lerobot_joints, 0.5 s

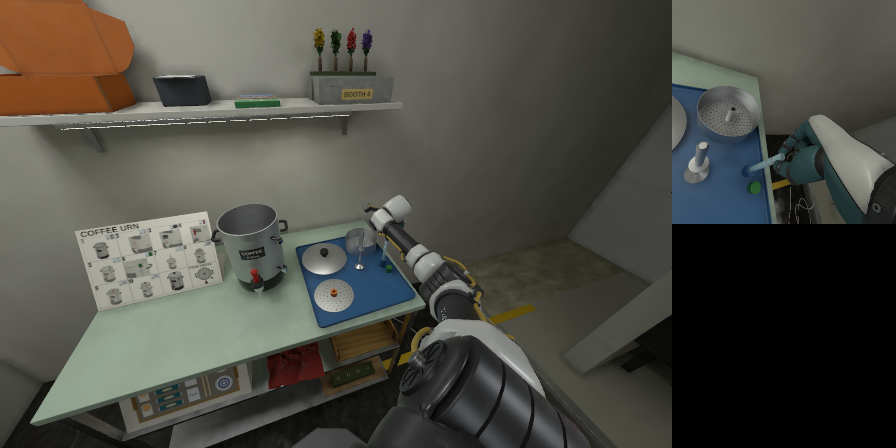R joints 18 57 62 28 -64 47, 404 -741 174, 0 1 -100, 44 -90 0, 0, tips 15 37 125, 16 60 125, 7 44 73, -10 40 65, -21 39 58. Torso joints 388. Base. Head -46 35. Camera 60 -70 747, 56 -59 -58, -72 -69 1
{"j1.pos": 18.0, "j2.pos": 57.2, "j3.pos": 62.5, "j4.pos": 27.6, "j5.pos": -63.9, "j6.pos": 46.7, "grip.pos": 0, "thumb_x.pos": 15.0, "thumb_y.pos": 37.2, "thumb_z.pos": 124.7, "index_x.pos": 15.6, "index_y.pos": 59.6, "index_z.pos": 125.3, "middle_x.pos": 6.7, "middle_y.pos": 44.1, "middle_z.pos": 72.9, "ring_x.pos": -10.0, "ring_y.pos": 40.5, "ring_z.pos": 64.8, "little_x.pos": -21.4, "little_y.pos": 39.1, "little_z.pos": 58.5, "t1.pos": 388.0, "forward.pos": 0.0, "left.pos": 0.0, "turn_left.pos": 0.0, "pan.pos": -46.0, "tilt.pos": 34.6}

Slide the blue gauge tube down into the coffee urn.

{"j1.pos": 17.9, "j2.pos": 57.3, "j3.pos": 62.5, "j4.pos": 27.6, "j5.pos": -64.0, "j6.pos": 46.8, "grip.pos": 0, "thumb_x.pos": 15.9, "thumb_y.pos": 48.7, "thumb_z.pos": 120.4, "index_x.pos": 17.7, "index_y.pos": 47.4, "index_z.pos": 122.1, "middle_x.pos": 6.7, "middle_y.pos": 44.2, "middle_z.pos": 67.0, "ring_x.pos": -9.9, "ring_y.pos": 40.4, "ring_z.pos": 59.7, "little_x.pos": -20.8, "little_y.pos": 39.7, "little_z.pos": 53.6, "t1.pos": 388.0, "forward.pos": 0.0, "left.pos": 0.1, "turn_left.pos": 0.0, "pan.pos": -45.9, "tilt.pos": 34.6}
